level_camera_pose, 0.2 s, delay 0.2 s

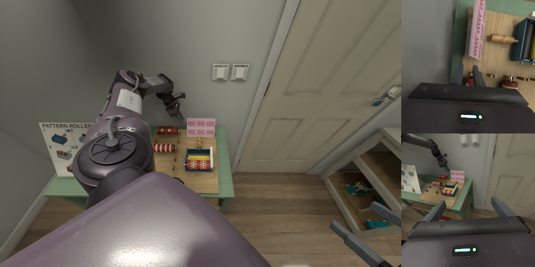R 334 346 67, -29 42 86, 95 2 31, 110. L -120 620 669, 39 92 -4, 1 -5 -100, 22. Base. Camera 739, 0 75 66, 100 0 0
R584586267471542586595502531110 L470655417539592496501495400022 B500500500

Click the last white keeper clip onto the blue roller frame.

R583586267471542586595502531110 L470655413555582487514476404087
